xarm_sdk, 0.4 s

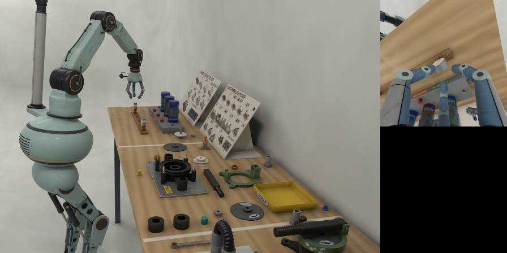R 497 161 118, 0 0 -100, 100 2 0, 38, tips 0 -27 147, 23 13 147, -24 14 147. Base. Camera -839 -1660 641, 68 67 -30, 71 -70 5
arm.set_servo_cartesian([497.1, 161.2, 118.0, -179.8, 0.2, 91.1])
arm.set_gripper_position(227)
arm.move_thumb(0.0, -26.9, 146.6)
arm.move_index(23.3, 13.4, 146.7)
arm.move_middle(-23.5, 13.5, 147.1)
base.move(0.0, 0.0, 0.0)

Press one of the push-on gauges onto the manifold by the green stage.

arm.set_servo_cartesian([497.0, 160.8, 115.2, -179.8, 0.1, 91.0])
arm.set_gripper_position(226)
arm.move_thumb(0.0, -27.0, 146.6)
arm.move_index(23.1, 13.3, 146.7)
arm.move_middle(-23.6, 13.6, 147.0)
base.move(0.0, -0.1, 0.0)
